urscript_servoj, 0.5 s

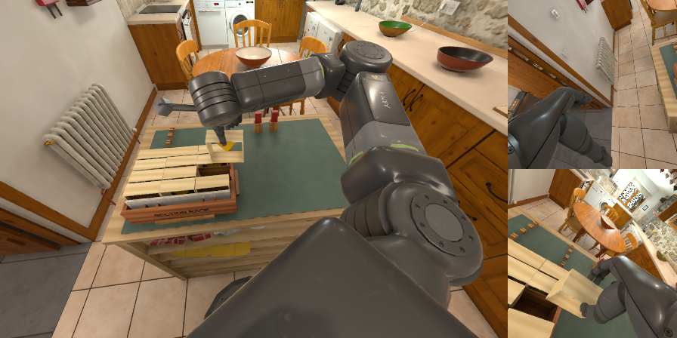R joints 101 50 -93 128 57 -107 108, 430 -231 265, 11 -8 -99, 80 -58 14, 41, tips 15 19 124, 24 75 125, 6 75 125, -10 40 59, -20 38 56. L joints -14 128 36 75 118 -76 9, 459 429 530, 0 0 -100, -100 0 0, 96, tips 15 12 123, 21 -106 124, 4 -106 125, -13 -107 122, -28 -104 102. Torso joints 367. Base. Head -38 50. Camera 54 -46 605, 50 -39 -77, -61 -79 0
servoj([1.7678, 0.8675, -1.6205, 2.2370, 0.9891, -1.8619, 1.8783]) # right
rq_move(146) # right
set_thumb([0.015, 0.019, 0.124]) # right
set_index([0.024, 0.075, 0.125]) # right
set_middle([0.006, 0.075, 0.125]) # right
set_ring([-0.010, 0.040, 0.059]) # right
set_little([-0.020, 0.038, 0.056]) # right
servoj([-0.2495, 2.2377, 0.6254, 1.3167, 2.0676, -1.3297, 0.1598]) # left
rq_move(0) # left
set_thumb([0.015, 0.012, 0.123]) # left
set_index([0.021, -0.106, 0.124]) # left
set_middle([0.004, -0.106, 0.125]) # left
set_ring([-0.013, -0.107, 0.122]) # left
set_little([-0.028, -0.104, 0.102]) # left
set_torso([0.367])
set_base([0.000, 0.000, 0.0000])
set_head([-0.6594, 0.8762])

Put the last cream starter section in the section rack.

servoj([1.7913, 0.6928, -1.7087, 2.1848, 0.9795, -1.8114, 1.9514]) # right
rq_move(186) # right
set_thumb([0.016, 0.035, 0.121]) # right
set_index([0.023, 0.066, 0.123]) # right
set_middle([0.006, 0.067, 0.123]) # right
servoj([-0.2492, 2.2388, 0.6261, 1.3169, 2.0686, -1.3304, 0.1608]) # left
set_base([0.000, 0.000, -0.0004])
set_head([-0.6622, 0.8751])
